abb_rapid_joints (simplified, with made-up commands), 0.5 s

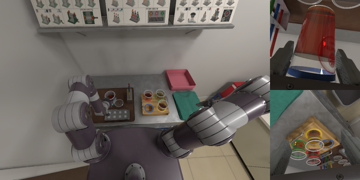R joints 66 19 31 93 22 52 -140, 262 -471 307, 19 31 -93, -85 53 1, 94. L joints 11 28 58 105 -16 -62 -3, 454 207 194, 78 -10 -62, 13 99 0, 77. Torso joints 902. Base. Camera 15 -4 929, 59 -2 -81, -4 -100 0
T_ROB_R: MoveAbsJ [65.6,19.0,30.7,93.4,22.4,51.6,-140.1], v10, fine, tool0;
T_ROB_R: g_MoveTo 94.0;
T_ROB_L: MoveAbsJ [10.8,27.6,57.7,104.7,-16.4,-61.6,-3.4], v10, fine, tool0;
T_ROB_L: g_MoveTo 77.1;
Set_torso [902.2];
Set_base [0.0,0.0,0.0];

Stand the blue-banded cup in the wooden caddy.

T_ROB_R: MoveAbsJ [65.7,18.5,31.8,92.7,22.4,51.8,-140.1], v10, fine, tool0;
T_ROB_L: MoveAbsJ [-18.7,25.2,57.6,110.3,3.9,-65.2,1.6], v300, fine, tool0;
T_ROB_L: g_MoveTo 73.0;
Set_base [0.0,0.1,0.0];
